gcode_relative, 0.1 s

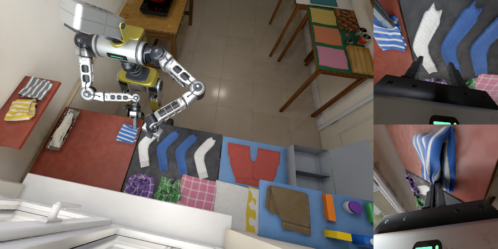R 339 90 817, 79 12 -61, -60 -10 -80, 3. L 420 271 943, 5 -10 -99, 21 97 -9, 61. Base. Camera 780 551 1980, -43 -9 -90, -24 97 2

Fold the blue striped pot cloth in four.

T1 G91 G1 X-1.5 Y0.9 Z-2.2 A-0.3 B1.3 C0.6 S0.0
